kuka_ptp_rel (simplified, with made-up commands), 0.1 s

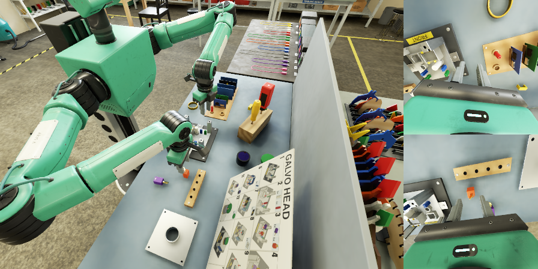R joints 100 61 -100 124 -86 86 -118, 469 -272 82, 1 0 -100, 1 -100 0, 42. L joints 106 25 -104 118 -81 77 -115, 451 35 86, 0 0 -100, 43 91 0, 30. Torso joints 567. Base. Camera 669 -586 666, -24 61 -75, 94 33 -3

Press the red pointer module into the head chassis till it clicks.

L: PTP_REL {A1 -0.16, A2 2.54, A3 0.03, A4 1.07, A5 -0.41, A6 0.40, A7 -5.28}
